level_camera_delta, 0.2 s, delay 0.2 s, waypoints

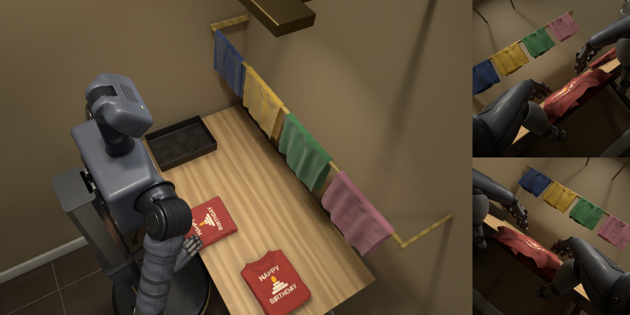R -131 1437 576, 52 62 60, 41 -79 46, 88, tips 16 -5 124, 21 98 125, 4 99 125, -12 99 122, -28 98 106. L -196 1436 694, 78 62 12, -61 79 -11, 88, tips 15 5 124, 21 -98 125, 4 -99 126, -13 -99 122, -28 -99 105. Base. Camera 2248, 3 81 59, 100 -4 0

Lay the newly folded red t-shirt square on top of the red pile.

R509500505499500500501t500500500i500500500m500500500r500500500l500500500 L510500505500500501502t500501500i500500500m500501500r500500500l500500499 B500500500
